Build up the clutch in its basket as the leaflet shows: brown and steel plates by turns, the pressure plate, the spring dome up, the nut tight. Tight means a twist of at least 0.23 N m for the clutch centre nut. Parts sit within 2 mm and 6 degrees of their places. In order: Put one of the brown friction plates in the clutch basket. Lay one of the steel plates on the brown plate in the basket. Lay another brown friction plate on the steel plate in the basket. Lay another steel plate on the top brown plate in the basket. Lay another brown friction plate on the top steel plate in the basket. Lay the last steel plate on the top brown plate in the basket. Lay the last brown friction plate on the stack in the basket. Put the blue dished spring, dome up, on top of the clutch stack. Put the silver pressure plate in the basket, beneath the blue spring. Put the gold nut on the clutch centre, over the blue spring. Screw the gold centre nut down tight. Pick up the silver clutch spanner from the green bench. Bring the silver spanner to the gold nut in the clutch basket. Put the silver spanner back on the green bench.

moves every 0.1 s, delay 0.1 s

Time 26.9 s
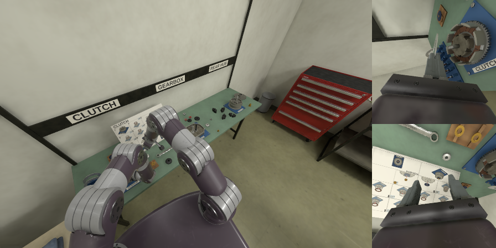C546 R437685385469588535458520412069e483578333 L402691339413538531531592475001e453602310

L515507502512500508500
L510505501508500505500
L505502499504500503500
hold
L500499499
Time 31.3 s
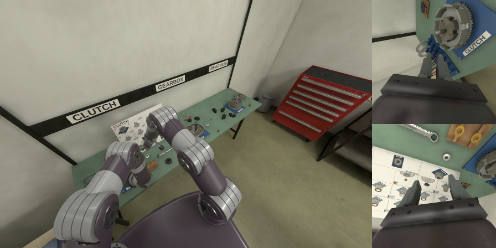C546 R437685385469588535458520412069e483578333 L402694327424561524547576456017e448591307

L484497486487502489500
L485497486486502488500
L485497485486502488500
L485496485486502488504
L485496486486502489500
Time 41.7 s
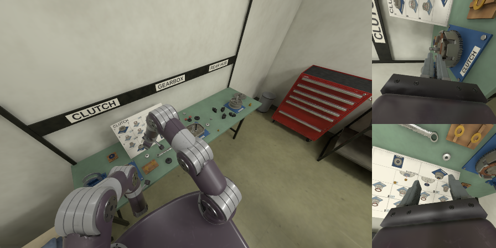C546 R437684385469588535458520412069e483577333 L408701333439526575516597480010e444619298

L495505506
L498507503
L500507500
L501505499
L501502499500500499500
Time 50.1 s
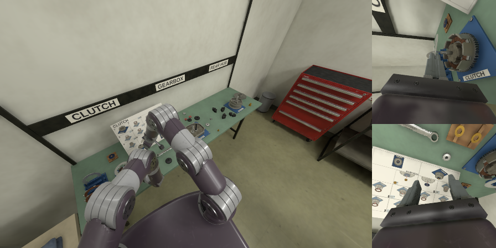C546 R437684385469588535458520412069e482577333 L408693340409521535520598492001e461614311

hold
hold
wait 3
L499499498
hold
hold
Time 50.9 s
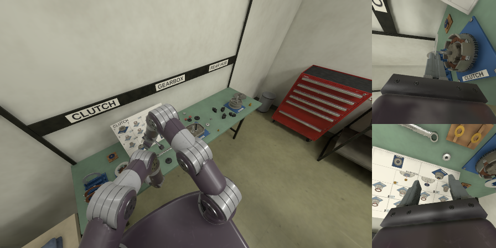C546 R437684385469588535458520412069e483577333 L408694340409521535520598492001e461614311

hold
L500507500
L500516500
L500520500501500500500
L500520499501500500500
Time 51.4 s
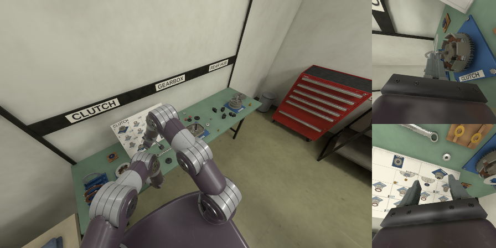C546 R437684385469588535458520412069e483577333 L408698340408521534519598492001e461617311

L500516499
L500511499
L500507499
L500505499500500500510
L500502499500500500505
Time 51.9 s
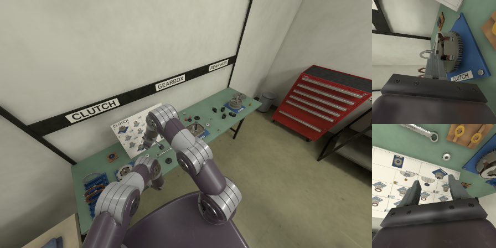C546 R437684385469588535458520412069e483577333 L408705340408521535520598493003e461626311

hold
L501498499500500500507
L501497499
hold
hold
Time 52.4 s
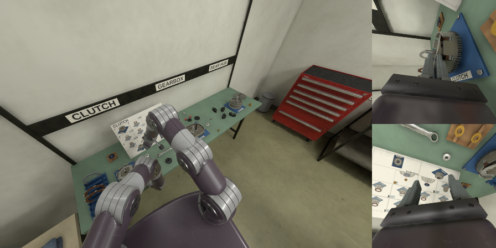C546 R437684385469588535458520412069e483577333 L408705340408521534520598493010e461626311

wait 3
L505497497
L510496495
L512496494
L512495495
L510487496
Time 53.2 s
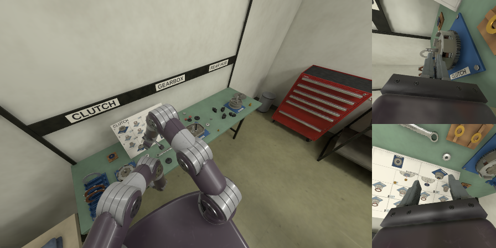C546 R437684385469588535458520412069e483577333 L412704339409521535520598493010e464625310

L506479496
L501475495497500498500
L496477494493500496503
L490485493489499494500
L484494491486499492500
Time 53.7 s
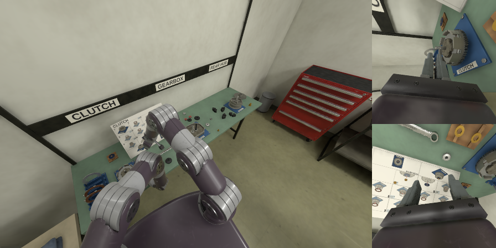C546 R437684385469588535458520412069e482577333 L413694336410527533524596486013e464609310

L482498490484500490500
L482498490484500490500
L483498490485499491500
L483498490485499491503
L483498490485500490500
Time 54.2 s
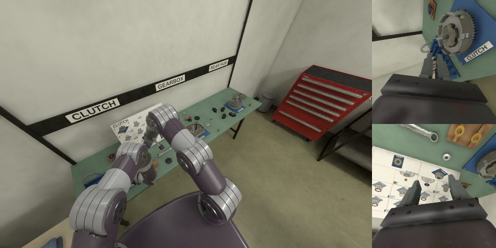C546 R437684385469588535458520412069e483577333 L405693332416548523538585462013e454598310

L483498490484500490500
L483498490484499491500
L483498489484499491503
L483497489484500491500
L483497488484500490500
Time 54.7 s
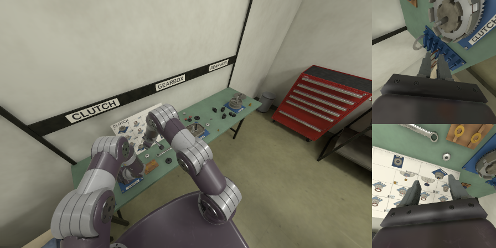C546 R437684385469588535458520412069e483577333 L395693327426567506551562441019e441587309

L483497489485499490500
L484496489485499491503
L484496489484500491500
L484496489484500491500
L484496489484500491500
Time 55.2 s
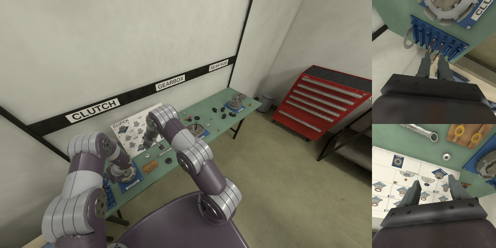C546 R437684385469588535458520412069e483577333 L385691321440578483560530426022e427582307

L484496488485501490500
L482498486486501491500
L480500485488500493503
L481503484493500496500
L483504486497500499500
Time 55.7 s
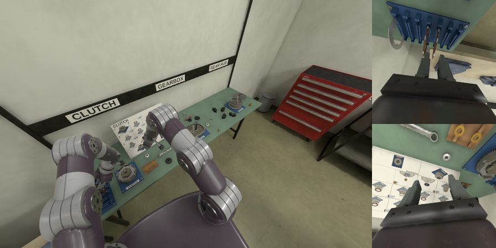C546 R437684385469588535458520412069e483577333 L375691314452580463563502422025e416585305

L490502491
hold
hold
hold
hold
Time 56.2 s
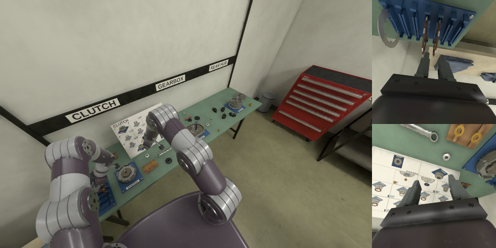C546 R437684385469588535458520412069e483577333 L371692311452579462563500422025e414585305

L501506499
L501514498
L501519498500501500500
L500520499
L501516499
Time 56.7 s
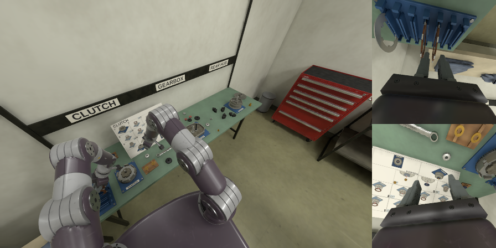C546 R437684385469588535458520412069e483577333 L371698311452579462562500422025e413592307

L501509499
L501503499
hold
hold
L501499500500500500475
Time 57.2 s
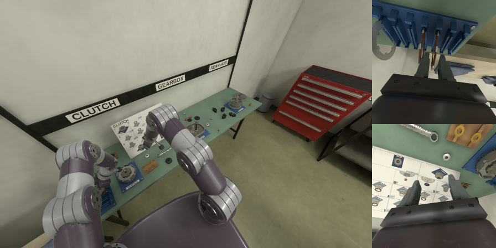C546 R437684385469588535458520412069e483577333 L371702311452579462562500422025e413594307

hold
hold
hold
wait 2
L501493499
L501485499
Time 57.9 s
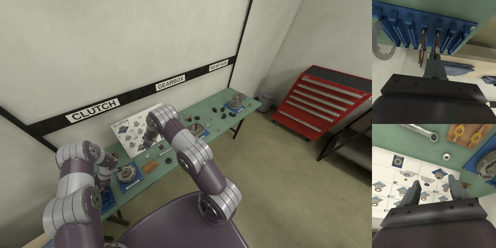C546 R437684385469588535458520412069e483577333 L371702311452579462562500422003e413594307

L502477500501500500500
L505471502503500501500
L514468508507501503500
L524469512511502505500
L529470515514502507500
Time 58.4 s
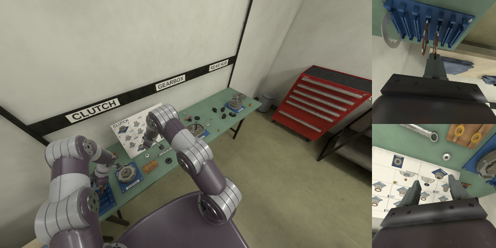C546 R437684385469588535458520412069e483577333 L374690313450580467561506421003e417582304

L530472516516502507500e528470496
L525483515516502507500e523480498
L519494513516503507500e519493499
L515502510516503507500e516502499
L513504509517503507500
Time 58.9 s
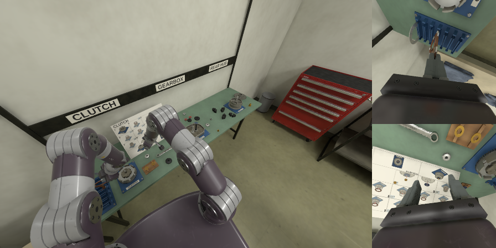C546 R437684385469588535458520412069e483577333 L388680322438578496554539425003e432571301

L513505508517503507500
L513505508517503507500e515514501
L513505508517503507500e515518501
L513505509517503507500e515520504
L513506510517503507500e515523506
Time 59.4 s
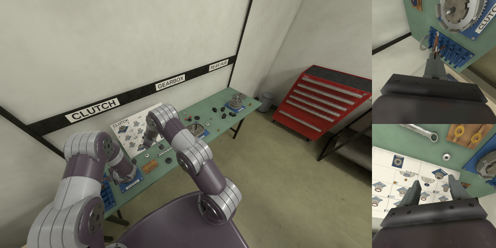C546 R437683385469588535458520412069e483576333 L394681326429568519544564437003e438575302

Re497499503 L512508510517503507500e515528506
L512509510517503507500
L512510510517503507500
L511512509517503507500
L511511510517503507500
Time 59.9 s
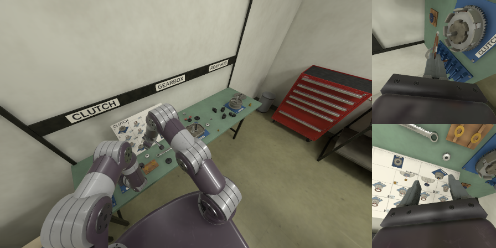C546 R437684385469588535458520412069e482577334 L401688332423546543530587461003e448595306

L512510510517503507500
L512509509516503507500
L509508506513502506500
L506505504509502504500
L504502501505501502500
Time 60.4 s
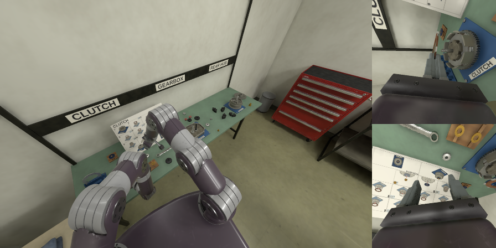C546 R437684385469588535458520412069e482577334 L406693337421525556519597484003e454611307

hold
hold
hold
L499507499500501500500
L499516499
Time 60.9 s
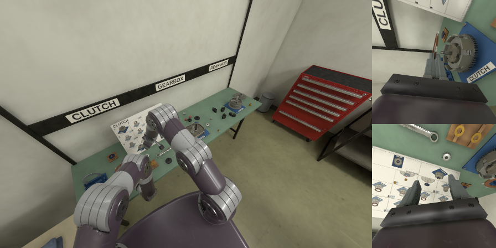C546 R437684385469588535458520412069e482577334 L407695338421521558517598488003e454615307

L499520498500502500500
L499520498
L500516498
L501511499
L501507499
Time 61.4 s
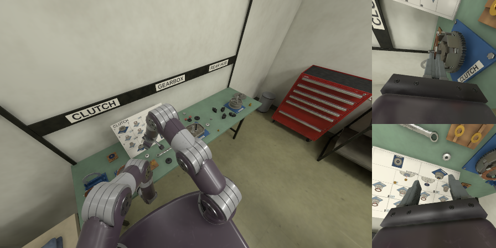C546 R437684385469588535458520412069e483577334 L407704338422521559517598488003e453624307

L500505499500501500509
L501503500
L500500500500500500510
L500498499500500500507
L500498499
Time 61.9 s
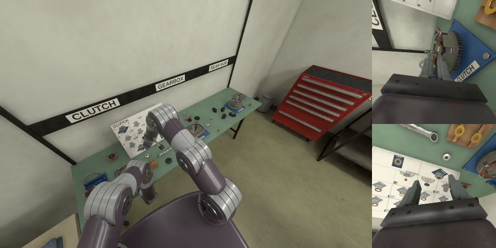C546 R437684385469588535458520412069e482577334 L406706338422521560517598488013e453626307

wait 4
L501499499
hold
hold
hold
L504497496
L509496492
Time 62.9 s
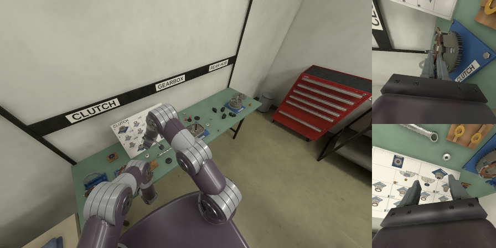C546 R437684385469588535458520412069e482577334 L407706338423521560517598488010e453626307

L511496491
L510495491
L508487493
L505479495499499500500
L499476497496499499500
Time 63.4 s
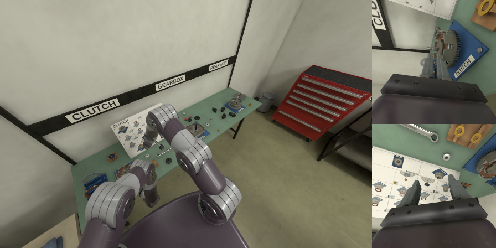C546 R437684385469588535458520412069e482577334 L412701334423521560517598487010e459620306

L492477499493499497500
L483485502489498495500
L476495504486497493503
L473499504484497492500
L473499504484498491500
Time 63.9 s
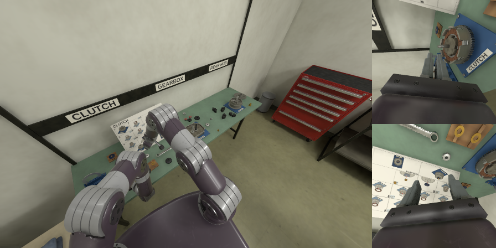C546 R437684385469588535458520412069e482577334 L405694335423536553524593473013e451605307

L474499504484498491500
L475498503484498492503
L475498503484498492500
L474498503484498491500
L474498503484497491500
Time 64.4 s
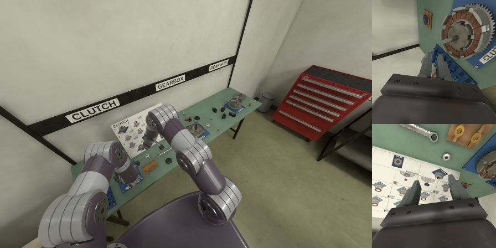C546 R437684385469588535458520412069e483577334 L391694337429561536539576448016e435591306

L475497503484497492500
L476497503484498492500
L476497503484498492504
L475497503484498492500
L475497502483499492500
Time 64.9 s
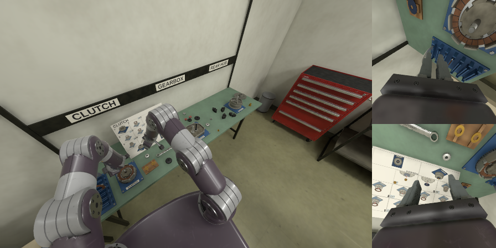C546 R437684385469588535458520412069e483577334 L377693339439578512552551431019e423585306

L475497502483499492500
L476496502484498491500
L477496502484498491500
L477497501484498491504
L476499498486499492500
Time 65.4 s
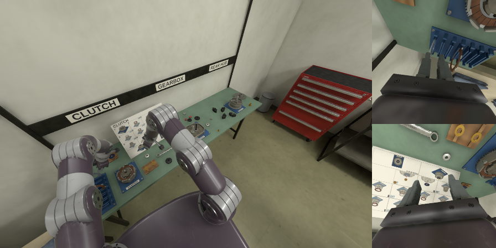C546 R437684385469588535458520412069e483577333 L361691341453587482560517422020e411595308

L475500494488499494500
L478503490493500497500
L483504488497500499500
L491502491
hold
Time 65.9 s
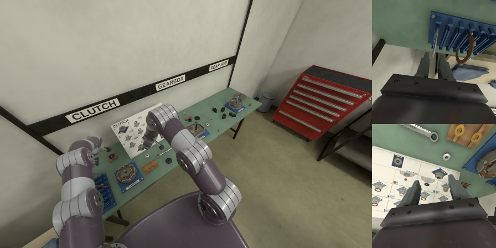C546 R437684385469588535458520412069e483576333 L350692337461587469562500422024e405606306

L501499499
hold
hold
hold
hold
hold
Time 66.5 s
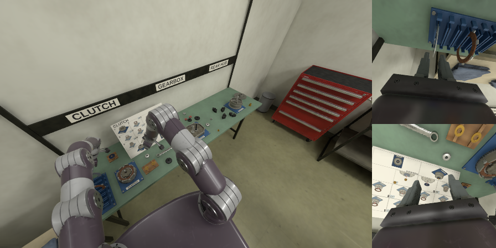C546 R437684385469588535458520412069e483577333 L349692337461586469562500422024e404606306

hold
L502505499
L502513499
L501518499
L501519499
L501516499
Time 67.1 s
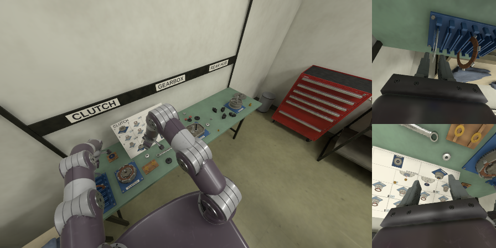C546 R437684385469588535458520412069e483576333 L349699337461586468562500422024e404610307

L501509499
L501503499
hold
hold
L501498499500499500476
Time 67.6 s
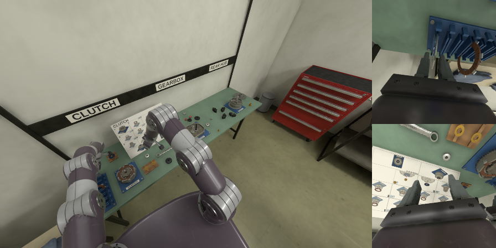C546 R437684385469588535458520412069e483576333 L349703337461586469562500422024e404615307

hold
hold
hold
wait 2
L502493499
L502486499
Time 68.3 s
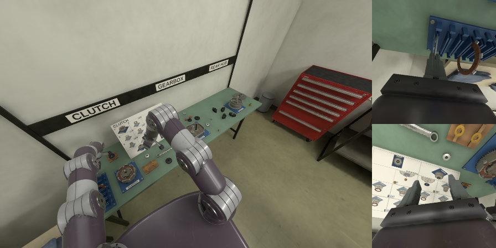C546 R437684385469588535458520412069e483576333 L349702337461586468563500422001e404615307

L503477500501500500500
L506471502502500501500
L515468507506500504500
L524468512510499508500
L530469516512499509500
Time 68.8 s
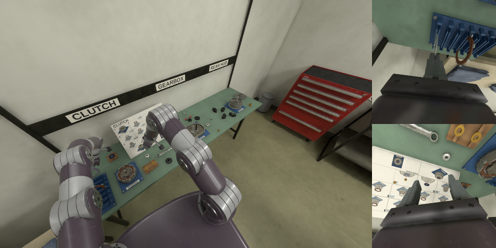C546 R437684385469588535458520412069e483576333 L354689339457587475563508422001e407601307

L532473516513499510500
L531482510514498511500
L528492503514498510500
L526500498515499510500
L525504496515499510500
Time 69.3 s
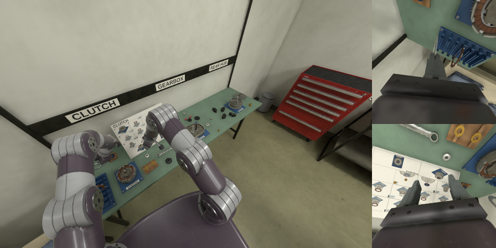C546 R437684385469588535458520412069e483577333 L369680345441581495560539430001e419582306

L526505495514498510500
L526504495514498510500
L526504495515499510500e521506507
L526505495515499511500e523511509
L525506496515499511500e524516510
